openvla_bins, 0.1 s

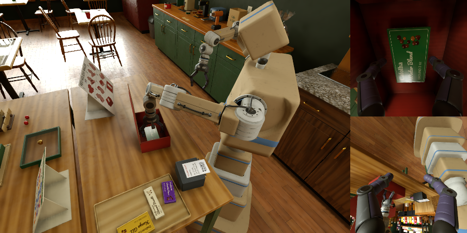R 154 -207 1226, -18 94 30, 92 27 -27, 66, tips 0 -42 146, 0 41 146. L -138 101 1096, -3 75 66, -95 18 -25, 93, tips 0 53 146, 0 -57 147. Base. Camera 825, 2 -75 -66

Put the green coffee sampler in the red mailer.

128 128 128 128 128 128 134 128 128 128 128 128 128 130 115 113 128 128 128 183 128 128 128 128 129 128 128 128 128
